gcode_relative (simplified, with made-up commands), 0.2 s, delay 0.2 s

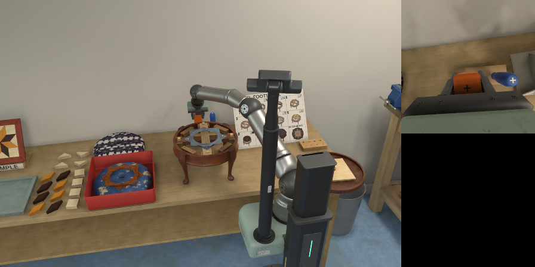R 736 295 174, 42 -3 -91, -7 -100 0, 46. Base. Camera -1092 526 1224, 84 -11 -53, -16 -99 -5

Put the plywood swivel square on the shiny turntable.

G91 G1 X-1.8 Y0.5 Z5.8 A0.0 B0.0 C0.0 S66.0
